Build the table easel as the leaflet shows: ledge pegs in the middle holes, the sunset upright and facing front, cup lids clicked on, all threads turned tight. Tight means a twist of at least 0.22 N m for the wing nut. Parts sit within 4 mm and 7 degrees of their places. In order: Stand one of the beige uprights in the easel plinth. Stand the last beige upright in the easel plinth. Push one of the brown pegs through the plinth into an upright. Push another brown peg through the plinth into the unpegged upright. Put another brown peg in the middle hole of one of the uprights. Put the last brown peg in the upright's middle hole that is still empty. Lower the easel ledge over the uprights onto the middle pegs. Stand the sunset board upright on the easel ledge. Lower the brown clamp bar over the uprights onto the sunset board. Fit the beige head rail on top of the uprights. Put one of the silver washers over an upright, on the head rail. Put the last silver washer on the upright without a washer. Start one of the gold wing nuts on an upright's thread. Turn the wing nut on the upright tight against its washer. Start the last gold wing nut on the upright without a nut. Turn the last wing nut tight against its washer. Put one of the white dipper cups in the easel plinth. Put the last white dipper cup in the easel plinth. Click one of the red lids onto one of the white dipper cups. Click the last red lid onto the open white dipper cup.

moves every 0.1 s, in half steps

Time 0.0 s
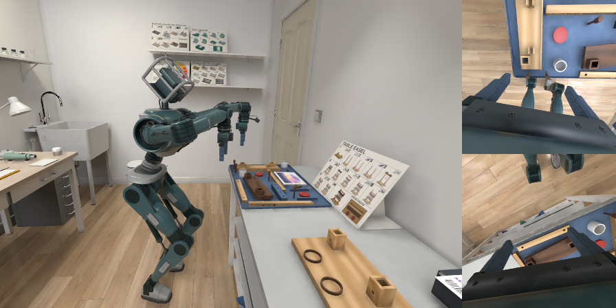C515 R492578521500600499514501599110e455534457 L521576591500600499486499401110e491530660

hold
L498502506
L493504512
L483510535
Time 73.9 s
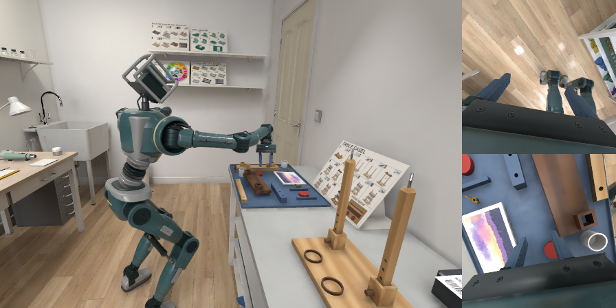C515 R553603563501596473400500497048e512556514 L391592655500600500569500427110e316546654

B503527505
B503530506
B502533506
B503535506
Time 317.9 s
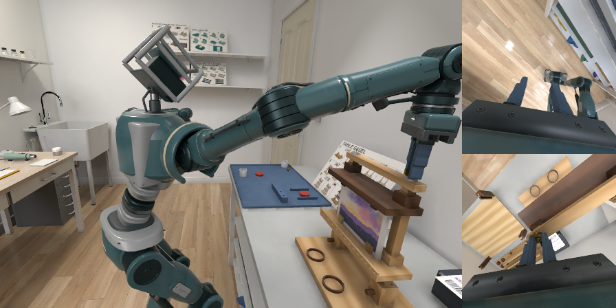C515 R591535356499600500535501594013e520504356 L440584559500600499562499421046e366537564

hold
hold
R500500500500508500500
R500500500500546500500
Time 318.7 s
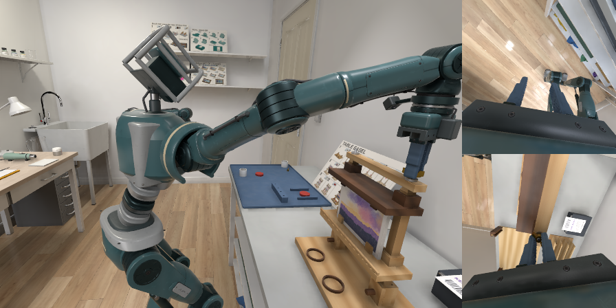C515 R591536356499600500592501538012e519502357 L440584559500600499562499421046e366537564

R500500500499606502500
R500500500497606500500
R500500500497606500500
R500500500500608500500
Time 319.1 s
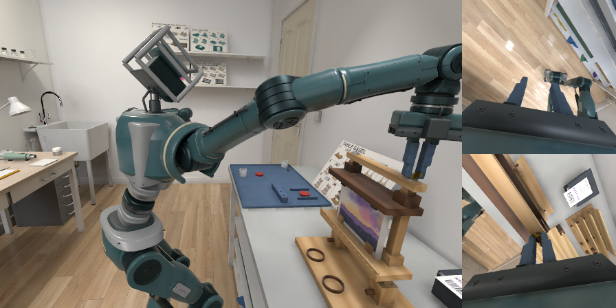C515 R591536356499600500592501460012e519500358 L440584559500600499562500421046e366537564

R500500500500608500500
R500500500499606502500
R500500500499606502500
R500500500499606502500
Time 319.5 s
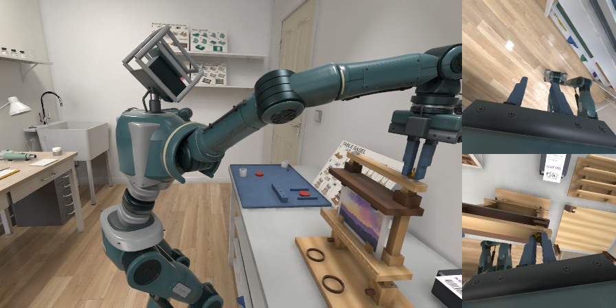C515 R591536356499600500535500406012e518498360 L440584559500600499562500421046e366537564

R500500500499606502500
R500500500499606502500
R500500500499606502500
R500500500499606502500
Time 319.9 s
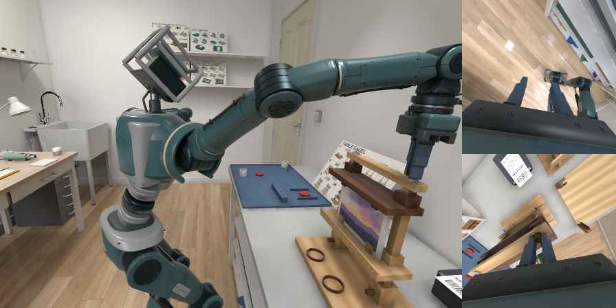C515 R591536356499600500458499409012e518495362 L440584559500600499562500421046e366537564

R500500500497606500500
R500500500497606500500
R500500500500606500500
R500500500500606500500
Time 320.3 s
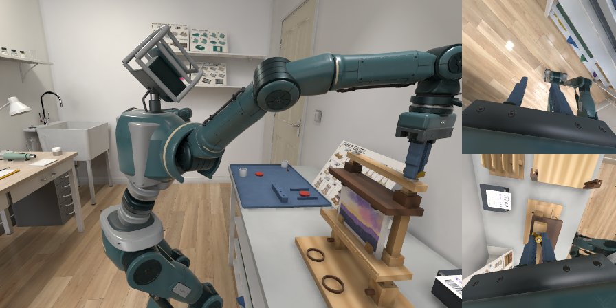C515 R591536356499600500410499457012e517492365 L440584559500600499562500421046e366537564

R500500500499606502500
R500500500499608502500
R500500500499608502500
R500500500499606502500
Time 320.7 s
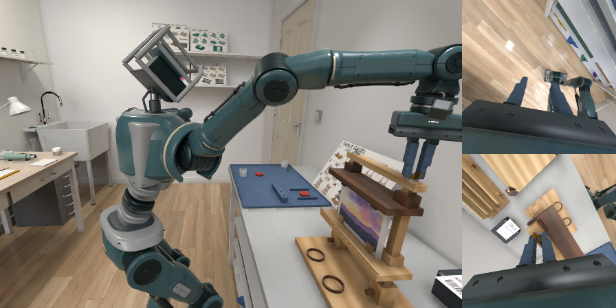C515 R591536356499600500411499545012e518489369 L440584559500600499562500421046e366537564

R500500500499606502500
R500500500499606502500
R499500502500606500500
R499500502500606500500
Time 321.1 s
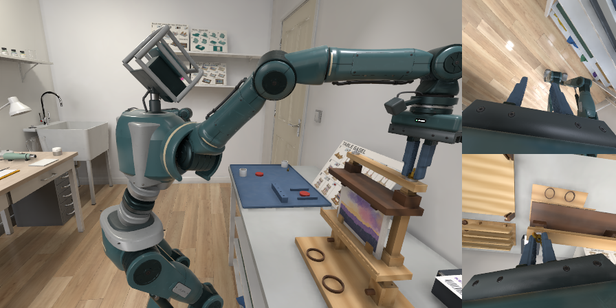C515 R591536356499600499460500592012e518487374 L440584559500600499562500421046e366537564

R500500500500598500500
R500500500500562500500
hold
R500500500
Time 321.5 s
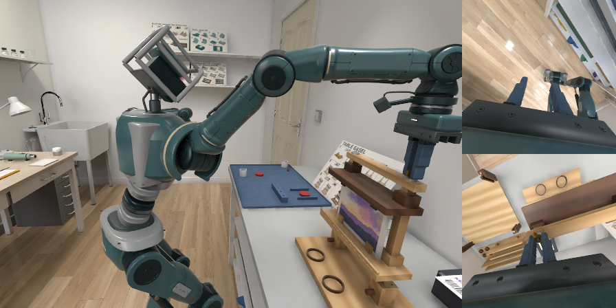C515 R590536356499600499506501600012e519485377 L440584559500600499562500421046e366537564

hold
R500500500502492501532
R500500500502456501500
R500500500500414500500
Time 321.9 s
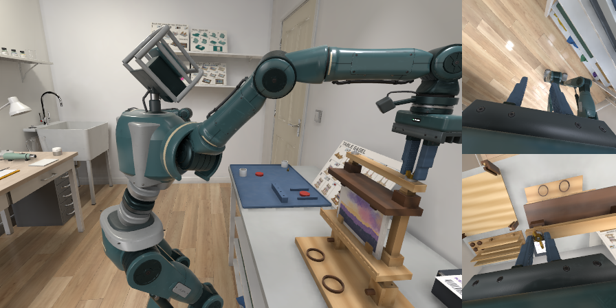C515 R591536356499600500484500599026e519486376 L440584559500600499562499421046e366537564

R500500500500394500500
R500500500500392500500
R500500500500392500500
R500500500500392500500
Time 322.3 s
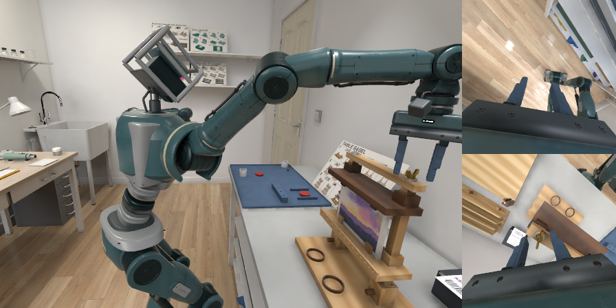C515 R591536356499600500417499556044e518488371 L440584559500600499562499421046e366537564

R500500500501392498500
R500500500501390498500
R498500499500390500500
R500500500500392500500
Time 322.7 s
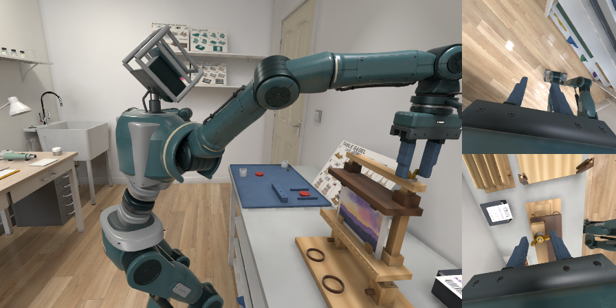C515 R590536356499600500403498477044e518491367 L440584559500600499562499421046e366537564

R500500500500392500500
R500500500500392500500
R500500500501392498500
R500500500501398498500
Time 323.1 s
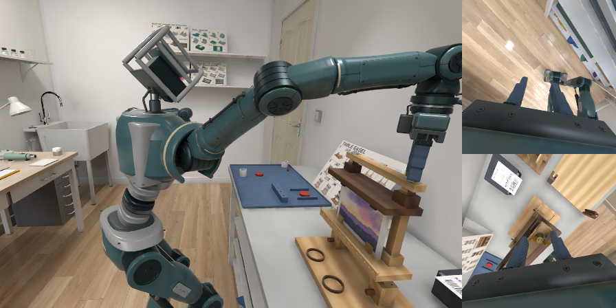C515 R591536356499600500449499414044e518494363 L440584559500600499562499421046e366537564

R500500500500436500500
hold
R500500500500498500500
R500500500500500500460
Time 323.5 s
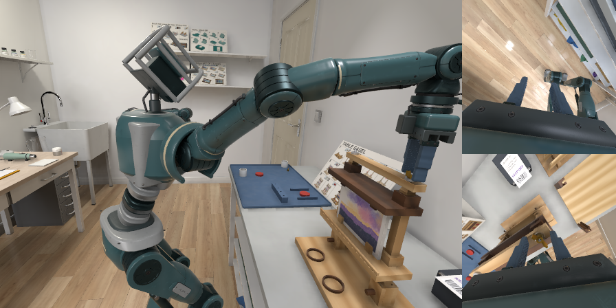C515 R591536356499600499466499406043e518495362 L440584559500600499562499421046e366537564

R500500500500500500460
R500500500500500500461
hold
hold
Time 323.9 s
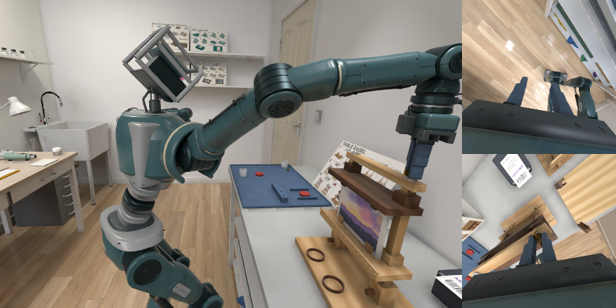C515 R591536356499600499467499406013e518495362 L440584559500600499562499421046e366537564

hold
R500500500500508500500
R500500500500544500500
R500500500500582500500
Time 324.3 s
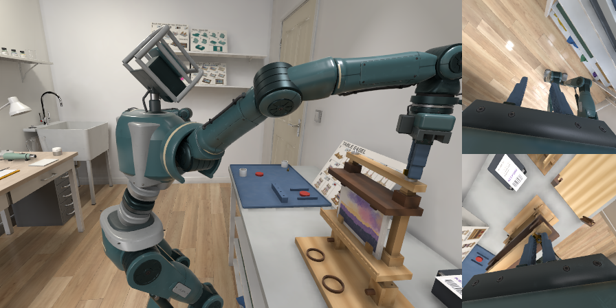C515 R591536356499600499454499411012e518494363 L440584559500600499562500421046e366537564

R500500500500600500500
R502500501499602502500
R502500501499602502500
R499500502500604500500
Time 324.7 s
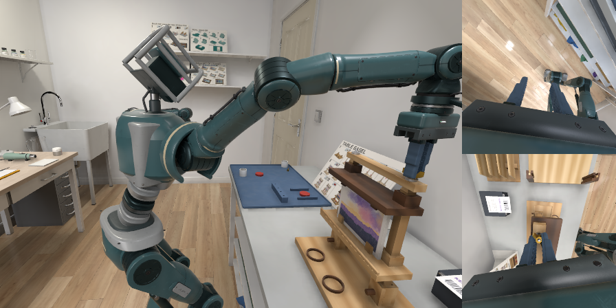C515 R591536355499600500403499476012e518492366 L440584559500600499562500421046e366537564

R499500502500604500500
R502500501500598500500
R502500501500562500500
hold
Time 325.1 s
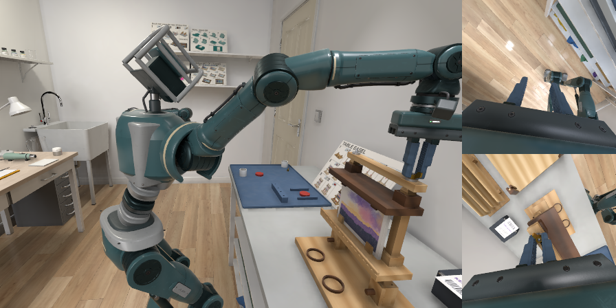C515 R590536355499600500405499530012e518489369 L440584559500600499562500421046e366537564

R500500503500504500500
hold
R500500503500502500518
hold
R500500503500500500500
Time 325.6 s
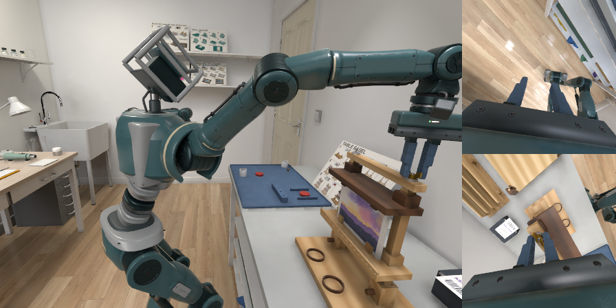C515 R590536356499600500405499532023e518489369 L440584559500600499562499421046e366537564

R500496500500498500500
R500490500
R500480500
R500470500
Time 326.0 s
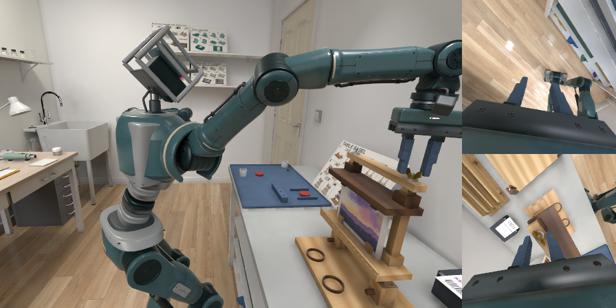C515 R590533356499600500405499531030e518489369 L440584559500600499562500421046e366537564

R500464500
R500464500
R500474500
R500486500
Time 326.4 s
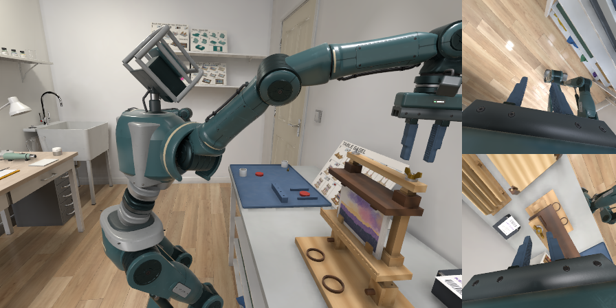C515 R590527356499600500405499531030e520489372 L440584559500600499562500421046e366537564

hold
hold
hold
B502502501
B506507505
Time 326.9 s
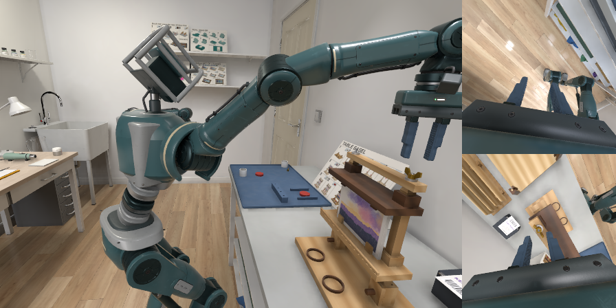C515 R590526356499600500405499531030e520489373 L440584559500600499562500421046e366537565

B511514511
R500498503 B516521517
B521527521
B525531523
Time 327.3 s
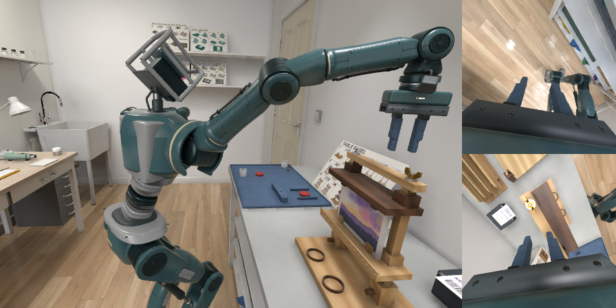C515 R594526374499600500404499527030e523489388 L435584570500600499565500424046e360537572

B527533525
B527533526
B526532525
B523530523
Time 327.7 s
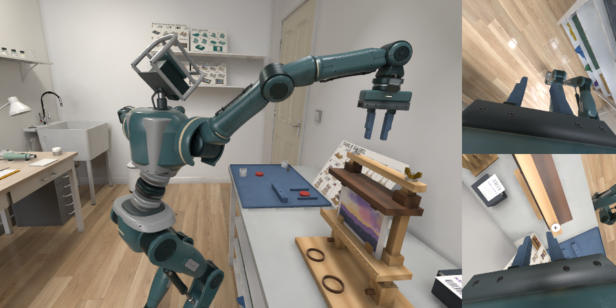C515 R599526406499600499402499519030e527489414 L425584589500600499571499430046e350537585

B520526520
B516520516
B511513511
B505506505
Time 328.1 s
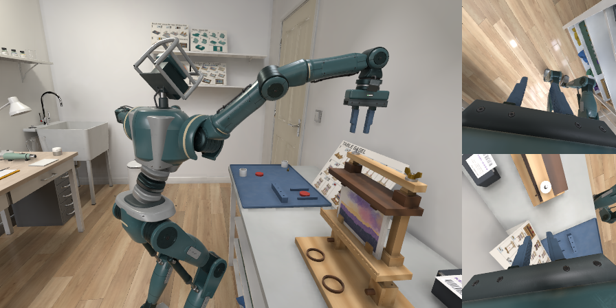C515 R600525427499600499401499514030e528489431 L417584601500600499575499433046e343537593

B504504504
B510509508
B520517515
B528524522
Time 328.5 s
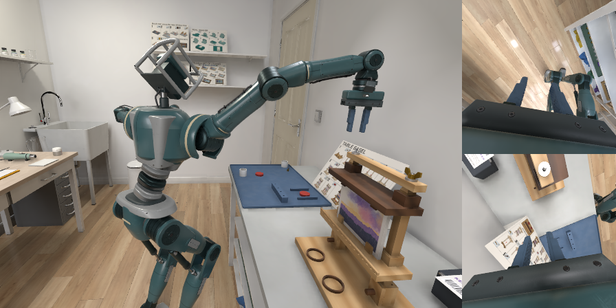C515 R602526436499600500401499512030e530489439 L415584606500600499576500435046e340537597

B534530527
B537533529
B538534530
B536532529
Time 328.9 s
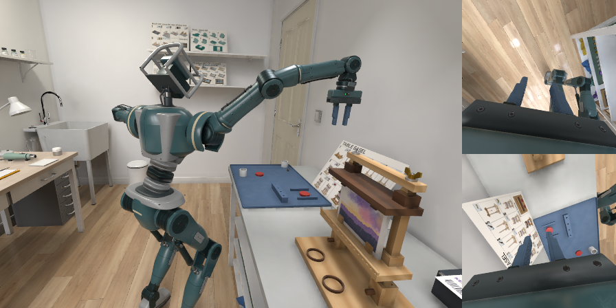C515 R605526473499600499400499503030e533489469 L404584626500600499581499442046e330537610

B531528525
B525522520
B517515514
B508507507
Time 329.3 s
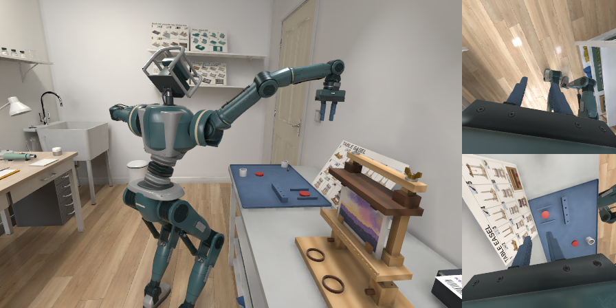C515 R605525500499600499400499497030e533489491 L394584640500600499585499447046e322537619

B506504505
B515508510
B528516520
B540524528
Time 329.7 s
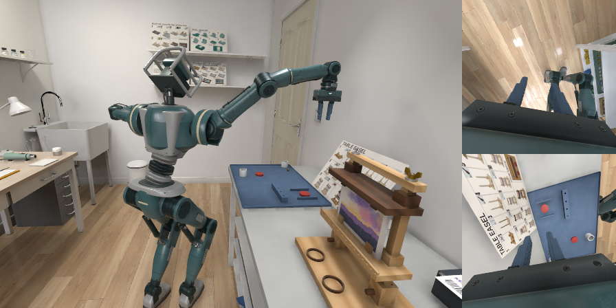C515 R606526508499600500400499495030e535489502 L392583643500600500586500449046e320537623

B547529533
B549530535
B547528534
B541525529
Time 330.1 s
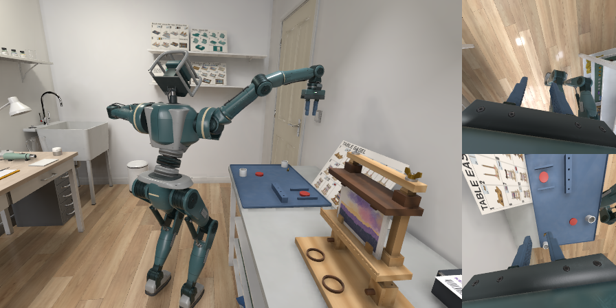C515 R606526557499600499401499483030e536489538 L378584667500600499591499459046e310537636

B531519522
B518511513
hold
hold
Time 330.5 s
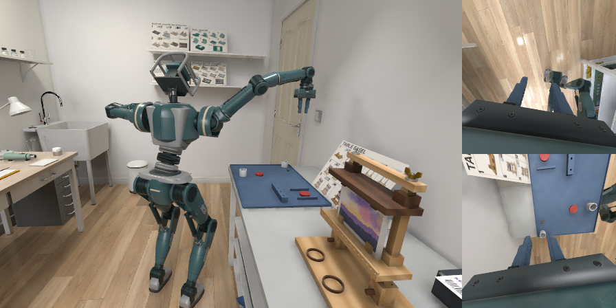C515 R604525576499600499402499479030e535489554 L372584675500600499593499463046e305537642

hold
hold
hold
hold
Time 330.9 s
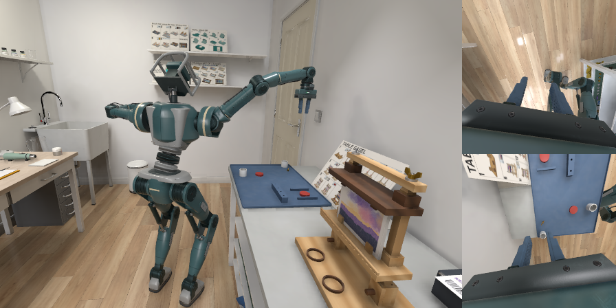C515 R604526575499600499402499479030e535489553 L372584675500600499593499463046e305537641

hold
R499510504500502500506
R497522510500506500500
R494548518500514500500
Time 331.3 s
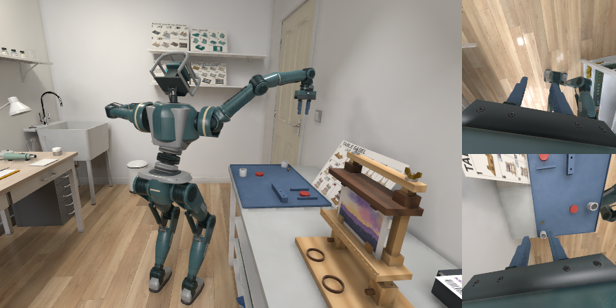C515 R604527575499600499402499480036e535489553 L372584675500600499593499463046e305537641

R492574527500520500500
R490592533500524500500
R487602536500526500500
R486606537500528500500
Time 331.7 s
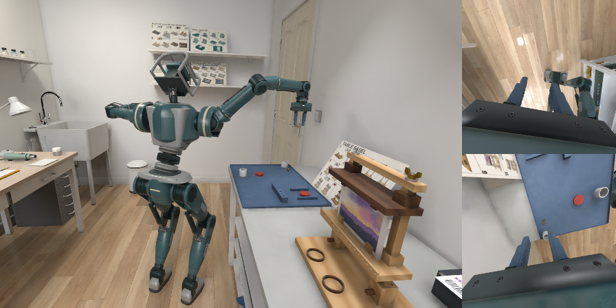C515 R602547582499600499400499498036e534488551 L372584675500600499593500463046e305537642

R489606537500530500500
R491606534500532500500
R492608529501532498500
R492610527501532498500
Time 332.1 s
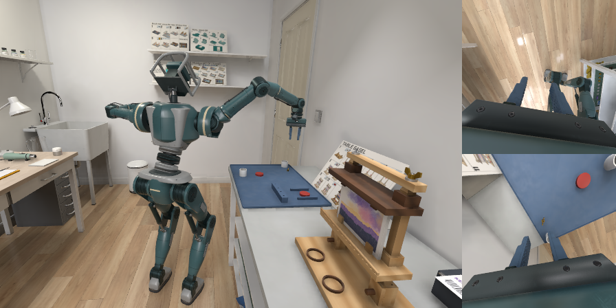C515 R600570590499600499402500521036e538492556 L372584675500600499593500463046e305537642

R493610525502532501500
R495608526502532501500
R493608525500530500500
R493598525501526498500
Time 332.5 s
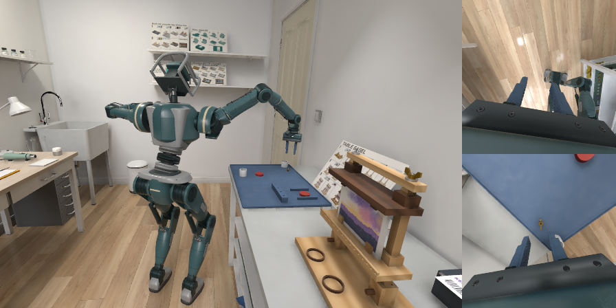C515 R598594595499600499410499544036e543500564 L372584675500600499593500463046e305537642

R495586522501522498500
R496560515501516498500
R498532509
R498512503500502500500
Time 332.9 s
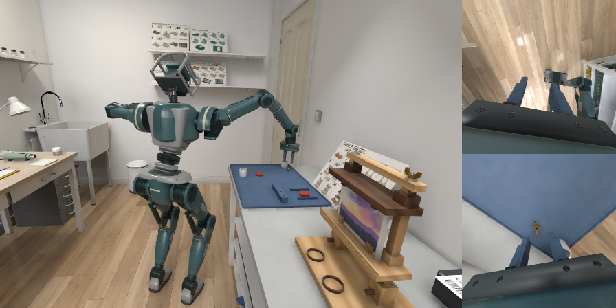C515 R597608598500600499416500554036e546507569 L372584675500600499593500463046e305537642

hold
hold
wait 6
R501500498
hold
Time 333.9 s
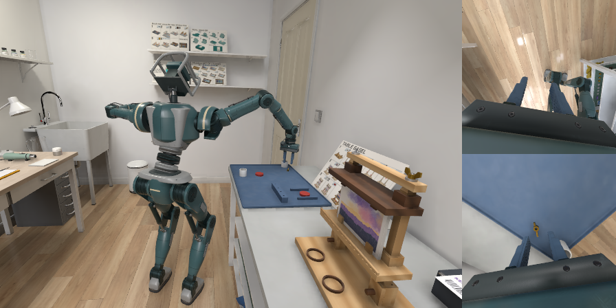C515 R597608598500600499416500555036e546507569 L372584675500600499593499463046e305537642

hold
hold
R501504498
R502510497
R502524494
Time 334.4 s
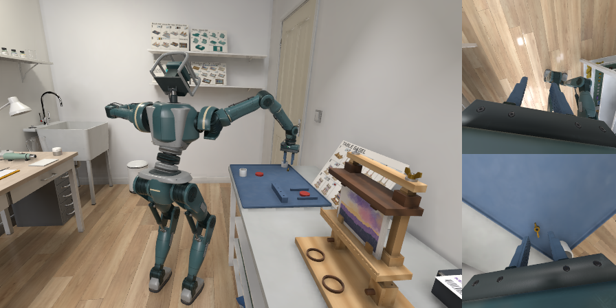C515 R597609598500600499416500555036e547508569 L372584675500600499593499463046e305537642

R503536492500502500500
R505542494
R504540495
R501530498
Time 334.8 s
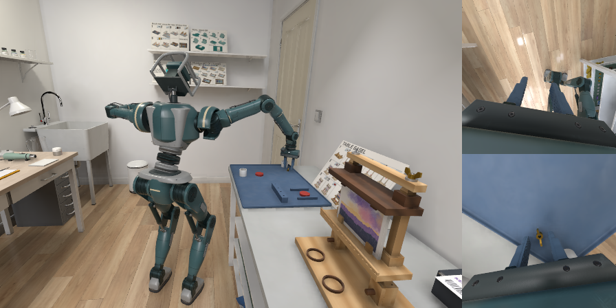C515 R598619596499600499417500555036e549513570 L372584675500600499593499463046e305537642

R500522500
R500512500
R500506500
hold
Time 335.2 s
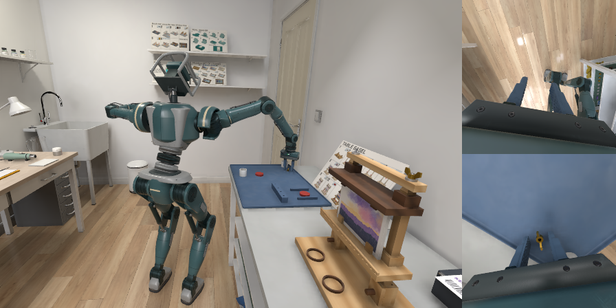C515 R598621597499600499417500555036e550515571 L372584675500600499593499463046e305537642

hold
R500500500500500500464
hold
hold
hold
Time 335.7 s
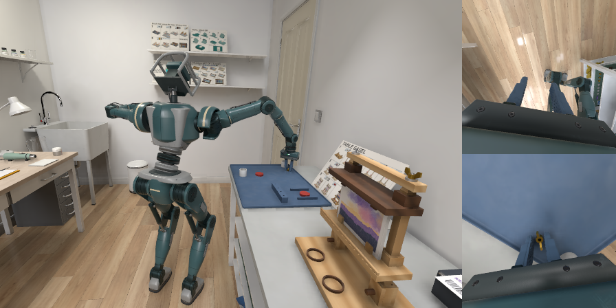C515 R598621597499600499417500555017e550515571 L372584675500600499593499463046e305537642

hold
hold
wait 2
R500496500
R500490500
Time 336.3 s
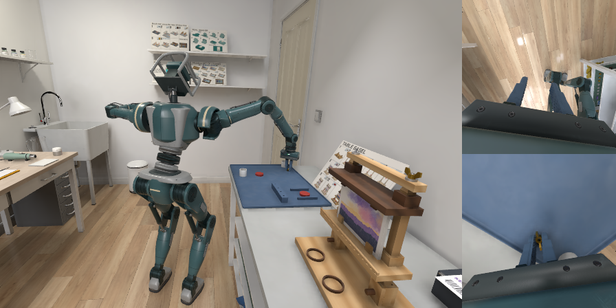C515 R598621597499600499417500555013e550515571 L372584675500600499593500463046e305537642

R500476500
R500462497
R499448489500498500500
R500440477500494500500
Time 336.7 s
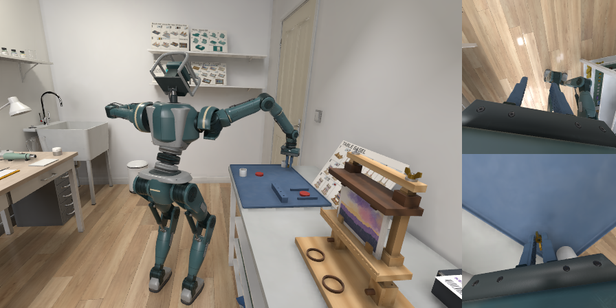C515 R598613596500600499416500555013e548510568 L372584675500600499593500463046e305537642

R501430460500488500500
R501422444498482499500
R501418434497476500500
R501418432499474502500
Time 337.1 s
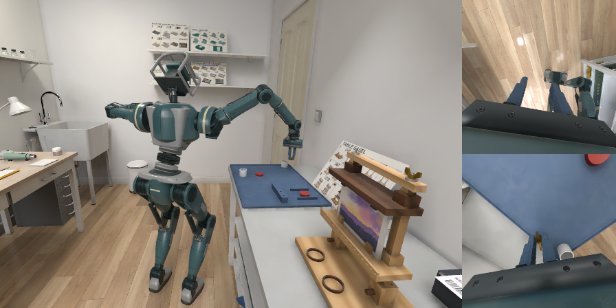C515 R598597585500600499410501544013e543499558 L372584675500600499593499463046e305537642

R502418430499474502500
R502418430499474502500
R503416431499472502500
R503416431498472499500
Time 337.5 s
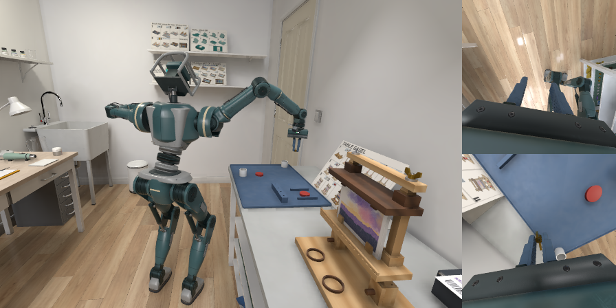C515 R598579570499600499403500525013e536491546 L372584675500600499593499463046e305537642

R502416433498474499500
R501416432500474500500
R503416431499474502500
R503418431499474502500
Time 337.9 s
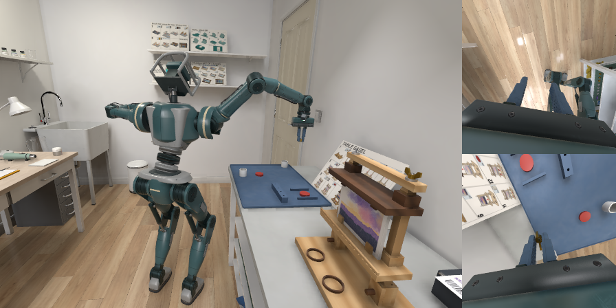C515 R599560555500600499400500505013e529487536 L372584675500600499593499463046e305537642

R502418433500474500500
R501416432500474500500
R501416432498474499500
R502418433497476500500
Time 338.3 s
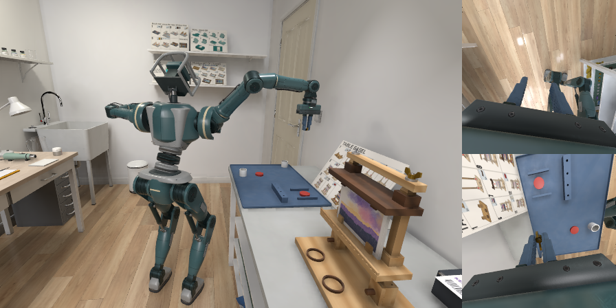C515 R599544542500600500401499488013e525486530 L372584675500600499593499463046e305537641

R503426438499478502500
R502438448500480500500
R502458466500486500500
R500476480500492500500
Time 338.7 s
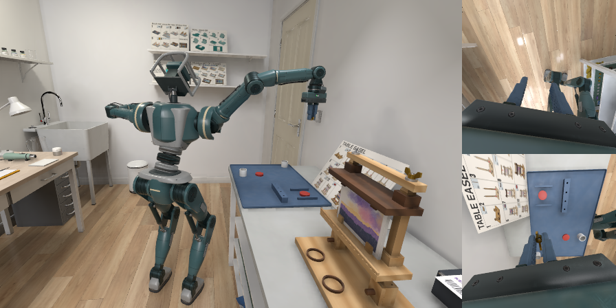C515 R599529529500600499404499472013e526488529 L372584675500600499593499463046e305537641

R501490493
R501498498
hold
hold
R500500500
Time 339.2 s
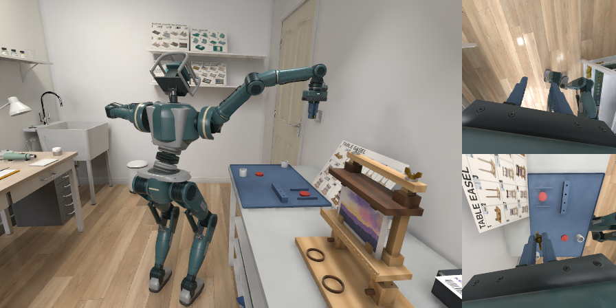C515 R600527528499600499405499470013e527488529 L372584675500600499593500463046e305537642

B499499499
B492496496
B479490490
B466483483
